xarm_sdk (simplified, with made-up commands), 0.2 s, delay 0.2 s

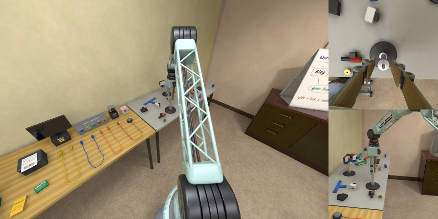R 744 -623 161, 0 0 -100, -11 -99 0, 50. Camera 43 150 812, 57 -55 -61, -69 -72 0
arm.set_servo_cartesian([743.8, -622.9, 161.2, 179.9, 0.1, -6.6])
arm.set_gripper_position(241)

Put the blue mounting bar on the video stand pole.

arm.set_servo_cartesian([745.3, -622.2, 176.1, 179.9, 0.2, -6.6])
